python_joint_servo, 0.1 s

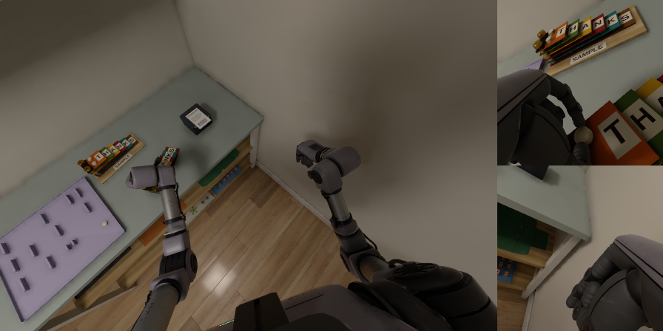R joints -7 18 133 18 -87 5, 410 -300 147, 0 0 -100, 99 15 0, 0, tips 21 44 80, 20 48 125, 5 43 75, -11 40 66, -27 37 60. L joints 17 -1 82 -32 -79 58, 544 352 58, 0 0 -100, -53 -85 0, 8, tips 15 -30 108, 22 -61 110, 5 -45 64, -12 -42 58, -28 -39 52. Torso joints 557. Base. Head -17 69. Camera 213 -16 784, 35 -11 -93, -29 -96 0
right.servo_j([-0.124, 0.306, 2.323, 0.307, -1.520, 0.084])
right.gripper.move(0.000)
right.move_thumb(0.021, 0.044, 0.080)
right.move_index(0.020, 0.048, 0.125)
right.move_middle(0.005, 0.043, 0.075)
right.move_ring(-0.011, 0.040, 0.066)
right.move_little(-0.027, 0.037, 0.060)
left.servo_j([0.301, -0.012, 1.434, -0.558, -1.385, 1.017])
left.gripper.move(0.008)
left.move_thumb(0.015, -0.030, 0.108)
left.move_index(0.022, -0.061, 0.110)
left.move_middle(0.005, -0.045, 0.064)
left.move_ring(-0.012, -0.042, 0.058)
left.move_little(-0.028, -0.039, 0.052)
torso.move(0.557)
base.move(0.000, 0.000, 0.000)
head.move(-0.299, 1.201)

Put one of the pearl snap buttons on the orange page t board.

right.move_thumb(0.021, 0.044, 0.081)
right.move_middle(0.005, 0.044, 0.075)
right.move_little(-0.027, 0.037, 0.059)
left.gripper.move(0.010)
left.move_thumb(0.015, -0.028, 0.108)
left.move_index(0.022, -0.063, 0.110)
left.move_ring(-0.011, -0.041, 0.058)
left.move_little(-0.027, -0.039, 0.053)
head.move(-0.296, 1.201)
